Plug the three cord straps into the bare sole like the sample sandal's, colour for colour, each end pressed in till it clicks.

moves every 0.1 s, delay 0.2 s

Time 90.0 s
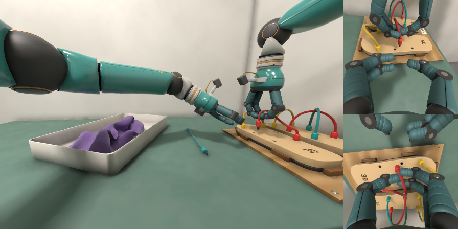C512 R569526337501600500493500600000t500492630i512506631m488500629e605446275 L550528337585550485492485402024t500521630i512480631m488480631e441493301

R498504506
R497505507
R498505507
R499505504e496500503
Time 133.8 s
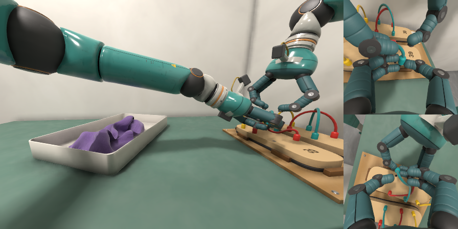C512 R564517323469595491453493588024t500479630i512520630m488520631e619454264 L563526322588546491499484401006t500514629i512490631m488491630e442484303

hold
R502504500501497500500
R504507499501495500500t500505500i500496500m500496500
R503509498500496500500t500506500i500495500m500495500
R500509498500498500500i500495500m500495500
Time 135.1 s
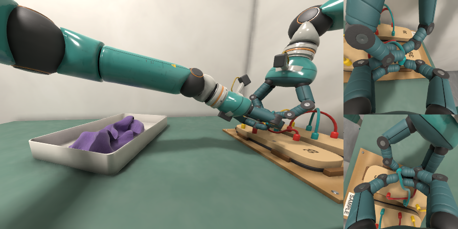C512 R564521322469595490448492585003t500488630i512509631m488509631e619456265 L563526322588546491499484401006t500514629i512490631m488491630e442484303

Rt500505500i500494500m500495500
Rt500501499i500494499m500495500
Rt500504497i500496497m500498498
Rt500507495i500494496m500497497
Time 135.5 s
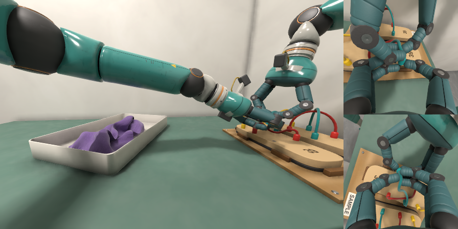C512 R564521322469595490448492585000t500491631i512506633m488503631e620456265 L563526322588546491499483401006t500514629i512490631m488491630e442485303

Rt500510494i500492495m500496497
hold
Rt500508495i500492496
Lt500498500i500503498m500501500
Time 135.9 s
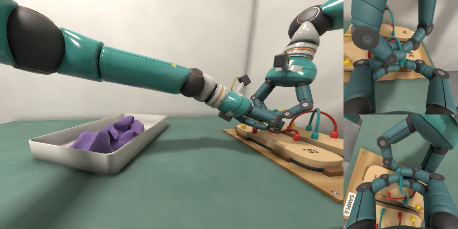C512 R564521322469595490448492585000t500492630i512506632m488500629e620456265 L563526322588546491499483401006t500514629i512490631m488491630e442485303

Lt500499500
Li500501500
L499500500t500501499i500499500m500499499
Lt500502499i500497500m500497499
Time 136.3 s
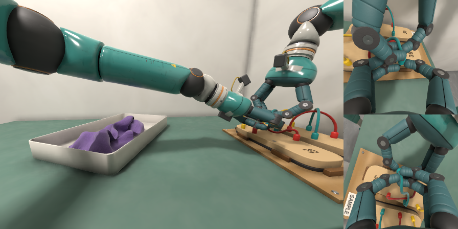C512 R564521322469595490448492585000t500492630i512506632m488500629e620456265 L563526322588546491499483401007t500514630i512490631m488491630e442485303

L497499500t500504500i500496500m500496500
L490497501t500505500i500494500m500494501
R501502500501499499500 L482497501t500506500i500493500m500491501
R504508500503498493500 L479501499501501502500t500503500
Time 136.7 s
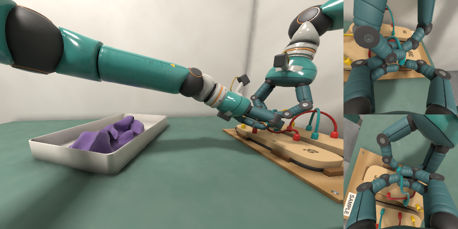C512 R564521322469595490448492585000t500492630i512506632m488500629e619456265 L562526322588546491499483401012t500517629i512487631m488488630e442484303

R508513500505498487500 L481505497501501504500
R512511501506497483500e495493504 L488507496501501504500
R515507502507497482500e494490504 L495507496500500503500
R512503502505498486500
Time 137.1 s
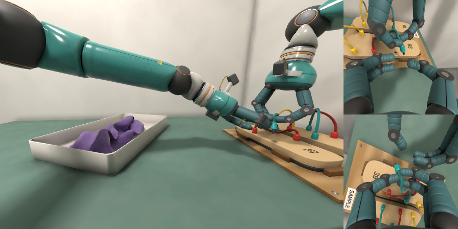C512 R567525322482598494445495583000t500492630i512506632m488500629e619456265 L554527321587549491499485401023t500521629i512481631m488481631e435482303

R507501501503499491500
hold
hold
hold
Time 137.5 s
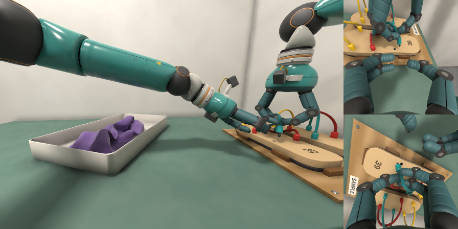C512 R572526323500600500442500581000t500492630i512506632m488500629e617453266 L553528321586551491499484401023t500521629i512480631m488480631e434481303

hold
hold
R500503503
R499505505
R498506506
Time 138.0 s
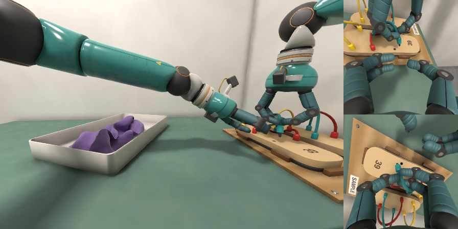C512 R572526323500600500442500581000t500492630i512506632m488500629e617453266 L553528321586551491499484401023t500521629i512480631m488480631e434481303

R499506506
R500506504
R501506502
R502506501
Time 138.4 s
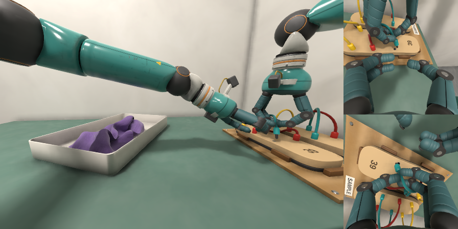C512 R572529326500600500442500581000t500492630i512506632m488500629e616454268 L553528321586551491499484401023t500521629i512480631m488480631e434481303

R502505501
R500504500
R499502498 L499500500
R499502496t500505497i500494497m500499500
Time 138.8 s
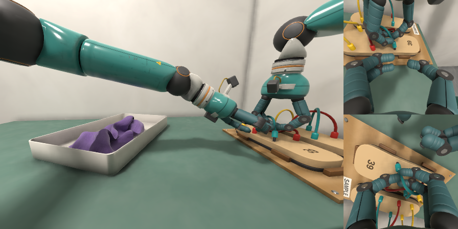C512 R572531326500600500442500581000t500492630i512506632m488500629e616455269 L553528321586551491499484401023t500521629i512480631m488480631e434481303

R499502495t500504498i500495498m500501500
R498502495
R498503495t500505497i500494497m500500499
R499507497m500499499
